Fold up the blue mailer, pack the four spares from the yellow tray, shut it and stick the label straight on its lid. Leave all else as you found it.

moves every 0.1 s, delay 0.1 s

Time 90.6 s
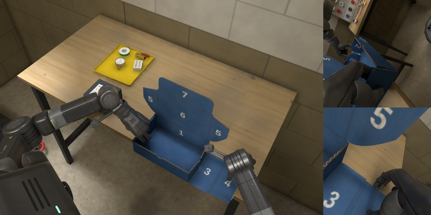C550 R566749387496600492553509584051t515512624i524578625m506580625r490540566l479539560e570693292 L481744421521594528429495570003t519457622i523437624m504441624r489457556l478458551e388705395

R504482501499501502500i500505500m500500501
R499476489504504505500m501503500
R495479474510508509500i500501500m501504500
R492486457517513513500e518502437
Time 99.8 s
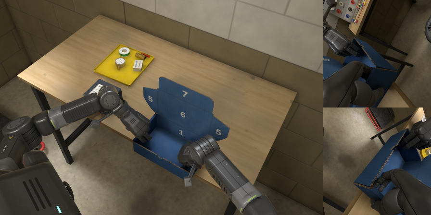C550 R532743389544589512422532554021t515539622i523576625m506574624r490540563l479539557e566681305 L481744421521594529429495570003t518457623i523437624m504441624r489457555l478458551e388705395

Ri499487497r500500497l500500498
Rt503528486i499488497m500488496l500500498
Rt503527486i499489497m499489496r500501497l500500498
Rt503527486m499490497l500501498
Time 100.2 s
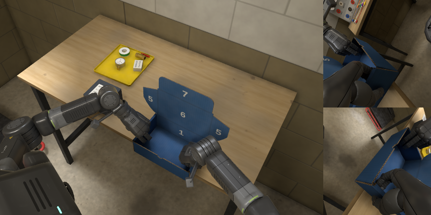C550 R533743388544589511422532554008t516544621i523569624m506567623r490540560l479540554e566679304 L481744421521594529429494570003t518457623i523438624m504441624r489457555l478458551e387705395

Rt503527486r500501498
hold
Rr499501499l500501499
R495499503501499501500t503525487i500494499
R497500503503499504500t502519491i500497500m500495499r500501499l500501499
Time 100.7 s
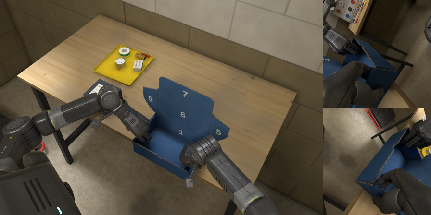C550 R533743388544589511422532554006t515545622i523567624m506566623r490541557l478541551e566679304 L481744421521594529429494570003t518457623i523438624m504441624r489457555l478458551e388705395

R499500502506499508500t501514494i500499500m500498500r500501499
R502501501507500511500t500511496i500502500m501500500
R503502501508500512500t500508497i500503500m500501500r500501499
R503503501507500512500t500506498
